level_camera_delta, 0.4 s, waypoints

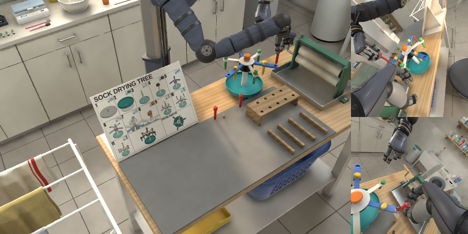R 423 870 1276, 0 100 1, 54 -1 84, 11, tips 15 32 124, 23 58 125, 6 58 125, -11 42 56, -22 41 51. L 376 923 1525, 0 100 0, 22 0 98, 35, tips 15 -22 124, 23 -72 125, 6 -72 125, -10 -40 66, -21 -39 60. Base. Camera 1984, -4 71 71, 100 5 0

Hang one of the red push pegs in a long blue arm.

R499517500503500500489t501509497i499494498m500497499r500500500l501499501 L499500499t500500500i500500500m500500500r500500500l500500500 B500500500
